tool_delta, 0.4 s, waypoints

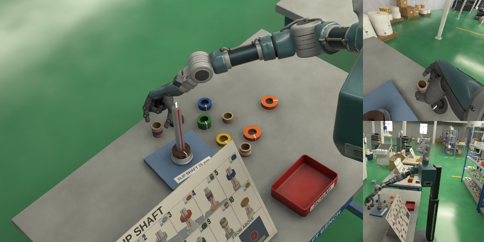R -185 1336 1251, -22 87 -45, -89 0 45, 31, tips 15 15 124, 15 79 125, 6 44 74, -10 40 66, -22 40 59. Base. Camera 1396, -6 73 68, 100 8 0

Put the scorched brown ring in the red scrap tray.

R522392493505501492513t500491500i500508500m500500500r500500500l501499501 B500500500
